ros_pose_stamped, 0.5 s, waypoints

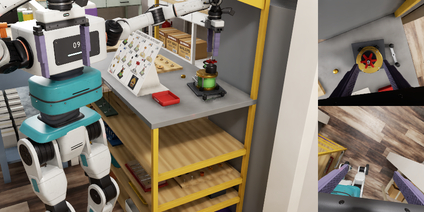R 384 -214 391, 0 0 -100, 0 -100 0, 128. L 268 724 209, 1 -1 -100, 84 -55 1, 69. Base. Camera 1231 -768 727, -60 68 -43, 75 67 1
right_pose: {position: {x: 0.3844, y: -0.2143, z: 0.3909}, orientation: {x: -1.000, y: 0.000, z: 0.000, w: 0.000}}
right_gripper: {position: 0.1280}
left_pose: {position: {x: 0.2682, y: 0.7241, z: 0.2092}, orientation: {x: 0.880, y: 0.476, z: 0.003, w: 0.006}}
left_gripper: {position: 0.0689}
base: {forward: 0.0000, left: 0.0000, turn_left: 0.000}

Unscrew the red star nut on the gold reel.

right_pose: {position: {x: 0.3847, y: -0.2146, z: 0.3904}, orientation: {x: -1.000, y: 0.000, z: 0.000, w: 0.000}}
left_pose: {position: {x: 0.2631, y: 0.7302, z: 0.2077}, orientation: {x: 0.880, y: 0.474, z: 0.000, w: 0.001}}
